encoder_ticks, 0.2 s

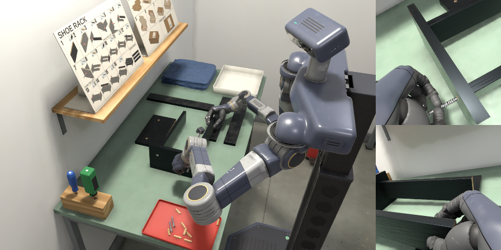R joints 86 13 -44 77 81 -87 -34, 423 -290 59, 11 83 -55, 98 1 21, 9, tips 16 34 124, 22 60 126, 6 57 125, -13 54 121, -27 53 109. L joints 44 73 -107 105 54 -57 73, 431 67 81, -28 -26 -92, -96 10 26, 0, tips 17 -37 106, 19 -53 108, 7 -45 63, -10 -43 56, -22 -42 51. Torso joints 607. Base. Camera 138 1000 1093, 24 -75 -62, -95 -31 0
3027,2201,1550,2926,2975,1054,1662,9,16,34,124,22,60,126,6,57,125,-13,54,121,-27,53,109,2548,2884,836,3248,2667,1404,2882,0,17,-37,106,19,-53,108,7,-45,63,-10,-43,56,-22,-42,51,607,0,0,2048

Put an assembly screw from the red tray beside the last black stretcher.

3026,2201,1549,2923,2972,1056,1660,0,15,81,96,19,29,109,5,42,117,-11,45,117,-27,54,109,2535,2880,840,3243,2664,1398,2890,1,18,-47,101,21,-43,101,7,-45,63,-10,-43,56,-22,-42,52,607,0,0,2048
